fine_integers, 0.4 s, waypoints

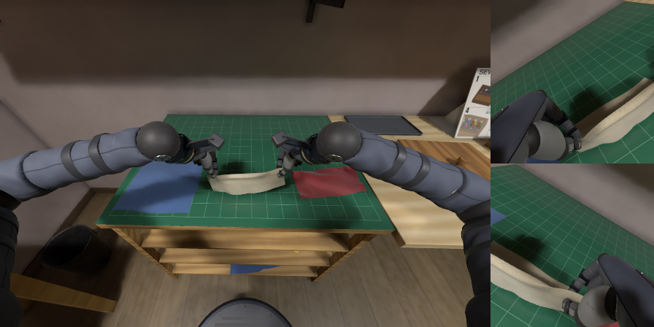R 480 -103 918, -4 23 -97, 100 7 -3, 0, tips 16 41 123, 17 56 124, 7 45 62, -10 43 56, -22 42 51. L 483 93 916, -4 -20 -98, -99 12 1, 0, tips 11 -39 125, 17 -50 125, 6 -45 63, -10 -43 56, -22 -41 51. Base. Head 0 45. Camera 132 0 1305, 71 0 -71, 0 -100 0
47988,-10338,91828,-20170,-21487,-2020,0,1562,4102,12297,1657,5573,12423,656,4510,6246,-1011,4275,5552,-2206,4176,5071,48276,9329,91638,19747,-22189,1899,0,1150,-3854,12538,1683,-4989,12518,635,-4489,6267,-1009,-4260,5577,-2172,-4144,5106,0,0,0,16,7871

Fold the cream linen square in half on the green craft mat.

47059,-10351,93645,-20167,-21470,-1987,0,1558,4572,12176,1732,5100,12305,653,4517,6247,-1062,4225,5576,-2164,4177,5064,47436,9295,93554,19737,-22190,1887,0,1683,-6416,11557,2056,-2959,11623,636,-4467,6278,-1061,-4211,5585,-2097,-4059,5188,0,0,4,34,7867
